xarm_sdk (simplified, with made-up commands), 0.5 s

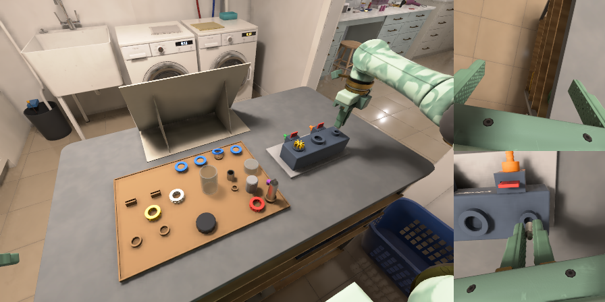R 501 -613 123, 0 0 -100, 18 -98 0, 11. L 476 363 80, 42 0 -91, 0 -100 0, 110. Base. Head -25 44. Camera 162 -35 525, 65 -30 -70, -42 -91 0
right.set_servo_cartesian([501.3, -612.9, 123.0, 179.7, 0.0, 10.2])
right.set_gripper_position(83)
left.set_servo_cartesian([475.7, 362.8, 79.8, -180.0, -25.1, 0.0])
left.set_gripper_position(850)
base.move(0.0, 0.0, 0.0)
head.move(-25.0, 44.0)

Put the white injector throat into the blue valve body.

right.set_servo_cartesian([501.5, -611.7, 110.6, 180.0, 0.4, 10.2])
right.set_gripper_position(51)
left.set_servo_cartesian([475.5, 363.0, 79.8, -180.0, -25.1, 0.0])
base.move(0.0, 0.1, 0.0)
